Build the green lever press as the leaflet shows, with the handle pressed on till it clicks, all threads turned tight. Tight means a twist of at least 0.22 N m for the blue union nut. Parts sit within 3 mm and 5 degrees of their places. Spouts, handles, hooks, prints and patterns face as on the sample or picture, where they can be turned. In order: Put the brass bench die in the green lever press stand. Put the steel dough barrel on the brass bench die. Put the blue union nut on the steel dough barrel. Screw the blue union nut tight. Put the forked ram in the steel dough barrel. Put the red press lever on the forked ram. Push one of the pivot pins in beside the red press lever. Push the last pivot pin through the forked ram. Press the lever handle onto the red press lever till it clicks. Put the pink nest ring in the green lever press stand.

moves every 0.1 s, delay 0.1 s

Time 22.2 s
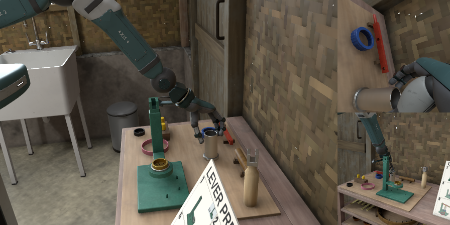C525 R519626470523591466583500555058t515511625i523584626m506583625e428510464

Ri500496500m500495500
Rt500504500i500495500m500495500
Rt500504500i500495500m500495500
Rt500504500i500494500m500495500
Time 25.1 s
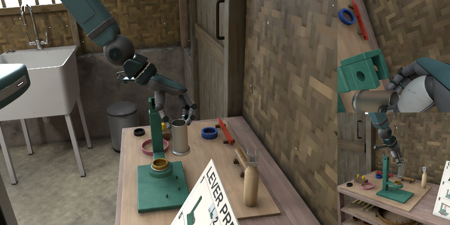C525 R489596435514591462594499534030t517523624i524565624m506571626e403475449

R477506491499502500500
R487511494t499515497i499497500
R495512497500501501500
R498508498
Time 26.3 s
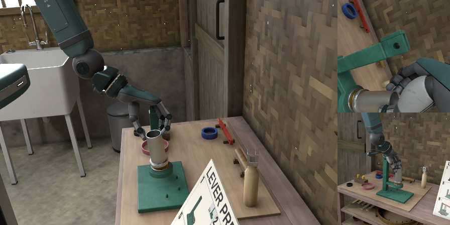C525 R476600432521591464596488525030t516523624i524566625m506571626e402475447

R499502500
R504501501
R506500502499499501500
R506500502499498502500
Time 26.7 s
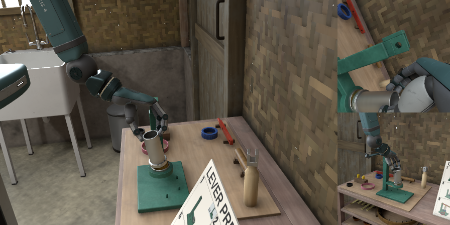C525 R476601432523590464596485524030t515523624i523565625m506571626e403476447

R505500502498497503500
R505501502497495506500
R506501502496494509500
R505502502497495509500
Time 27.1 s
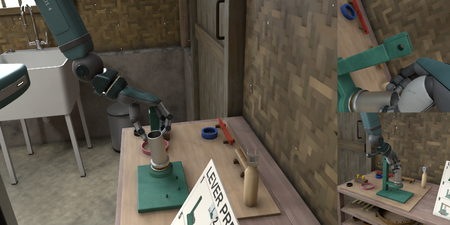C525 R478602433519591462595493530030t515523624i523565625m506571626e403476448

R503503502498496507500
R502502501499497504500
hold
R500499500500500500500
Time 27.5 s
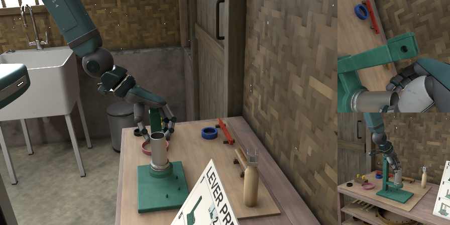C525 R480603434513591460594502535030t515523624i523565625m506571626e404476448

hold
Rt499511498i500498500m500490497
Rt500504499i500499500m500497499
Rt500499500i500501500m500501500
Rt500497500i500503500m500503500
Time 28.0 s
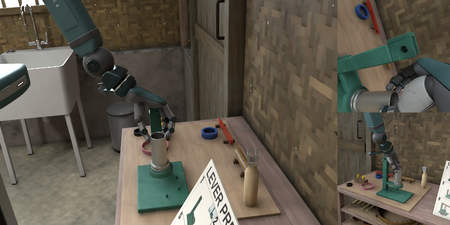C525 R480603434513591460594502535032t515522624i524566625m506572626e404476448

Rt500495500i500505500m500505500
Rt500486500i500517500m500513499
Rt500489500i500515500m500510499
Rt500494500m500506500
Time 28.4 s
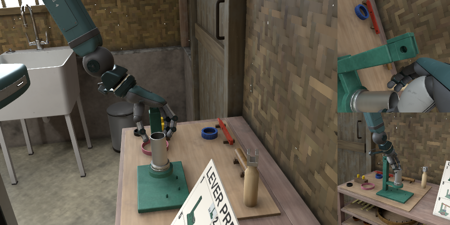C525 R480603434513591460594502535055t515511625i524580626m506583625e404476448

hold
hold
Rm501499500
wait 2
R500493500t500492500i500509500m500508500
R500484500
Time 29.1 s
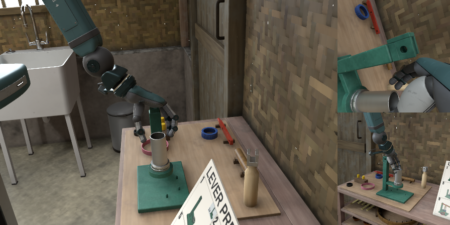C525 R480602434513591460594502535061t515509625i524585625m507585626e403476448

R501475500t500493500
R503472500501501500500i500502500
R507477502503503499500
R513486503505505498500
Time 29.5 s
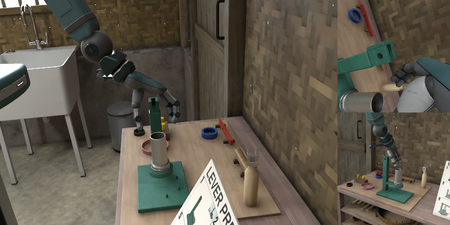C525 R481591434513592462594500533075t515502625i524592625m507591626e397471449

R521491504508507497500
R527494506510510496500
R529495510512511495500
R529497514513511495500
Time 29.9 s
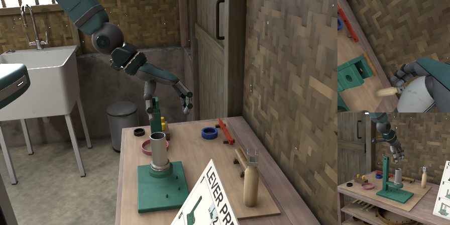C525 R492588437513596474598492519075t515502625i524592625m507591626e400473450

R527502521514510495500
R524507528514509494500
R521511535515509494500
R519514540516508495500
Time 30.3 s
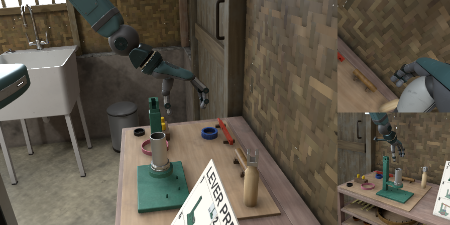C525 R502591450518598493598482502075t515502625i524592625m507591626e406478453

R515518543515507496500
R513520545515506496500
R511521545516506496500
R510523543517507496500
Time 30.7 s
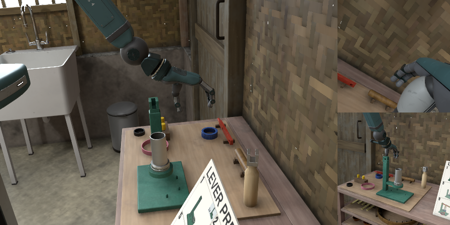C525 R508599469523596514597479487075t515502625i524592625m507591626e414486460

R508524539517507497500
R507525536516507498500
R505526532516507498500
R504526529517508498500
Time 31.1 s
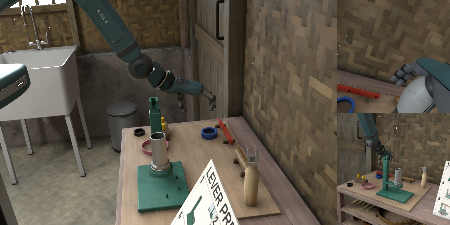C525 R511610486528590534594481472075t515502625i524592625m507591626e421496466

R503527525517508499500
R503528522516508499500
R502528521516508499500
R501528520516508499500
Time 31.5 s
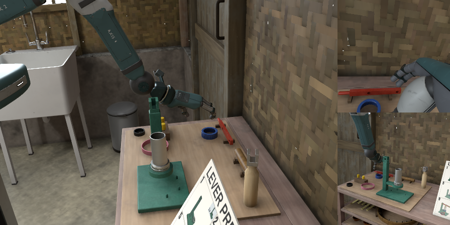C525 R513620495533580550590488458075t515502625i524592625m507591626e425505470

R502526518515507500500
R503523515513506500500
R505520510509504500500
R506515505505502500500
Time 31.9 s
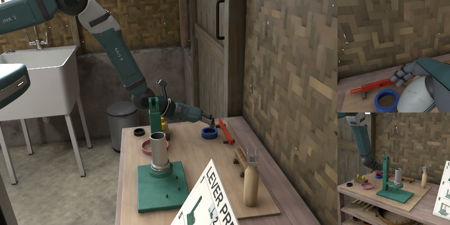C525 R514632504539568562585499448075t515502625i524592625m507591626e429520475

R504508501
hold
R500500499
hold
R501501500
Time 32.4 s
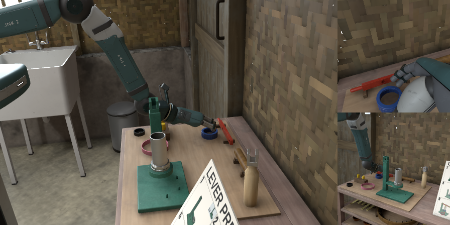C525 R515634504539567563585500447075t515502625i524592625m507591626e430523475

R505505499500500500500
R508509499
R511512499
R512514499500501500500
